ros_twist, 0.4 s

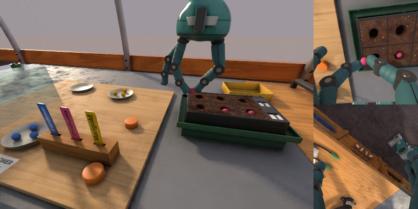R 166 -523 224, 0 0 -100, -71 70 0, 126, tips 0 -75 146, 12 74 147, -12 74 147. L 484 41 100, 0 0 -100, -6 -100 0, 34, tips 0 10 145, 12 -69 147, -12 -13 148. Base. Head 18 29. Camera 191 28 206, 83 27 -48, 31 -95 0

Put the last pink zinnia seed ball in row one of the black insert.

right_twist: {linear: {x: 0.000, y: 0.000, z: 0.000}, angular: {x: 0.00, y: 0.00, z: 0.00}}
right_gripper: {position: 0.126}
right_thumb: {thumb_x: 0.000, thumb_y: 0.000, thumb_z: 0.000}
right_index: {index_x: 0.000, index_y: 0.000, index_z: 0.000}
right_middle: {middle_x: 0.000, middle_y: 0.000, middle_z: 0.000}
left_twist: {linear: {x: -0.017, y: -0.053, z: -0.040}, angular: {x: 0.00, y: 0.00, z: 0.08}}
left_gripper: {position: 0.019}
left_thumb: {thumb_x: 0.000, thumb_y: 0.000, thumb_z: 0.000}
left_index: {index_x: 0.000, index_y: 0.000, index_z: 0.000}
left_middle: {middle_x: 0.000, middle_y: 0.000, middle_z: 0.000}
cmd_vel: {linear: {x: 0.000, y: 0.000}, angular: {z: 0.000}}
head: {pan: 0.00, tilt: 0.00}
